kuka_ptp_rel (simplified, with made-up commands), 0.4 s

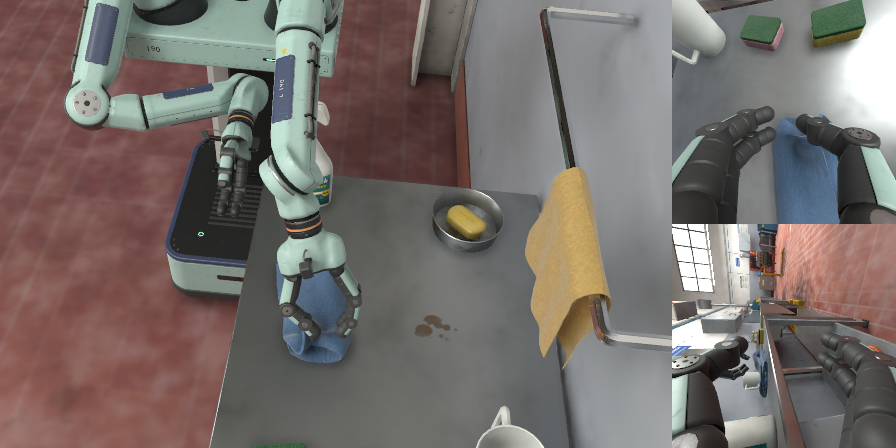R joints 28 118 44 122 31 -149 153, 536 56 876, 98 0 -20, -20 0 -98, 95, tips 0 -60 177, 15 58 178, -15 58 178. L joints -12 68 -30 49 -28 45 97, 906 308 980, 46 29 -84, 19 -95 -23, 26, tips 0 27 176, 15 -22 178, -15 -22 178. Torso joints 584. Camera 1562 323 2033, -64 -2 -77, -8 100 5

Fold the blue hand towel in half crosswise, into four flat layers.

R: GRIP(95.5)
L: PTP_REL {A1 -0.05, A2 -0.01, A3 -0.07, A4 0.09, A5 -0.01, A6 -0.28, A7 0.22}
L: GRIP(16.6)
L: SET_thumb({thumb_x 0.0, thumb_y -7.4, thumb_z -1.9})
L: SET_index({index_x 0.0, index_y 4.8, index_z -1.4})
L: SET_middle({middle_x 0.0, middle_y 4.9, middle_z -1.4})
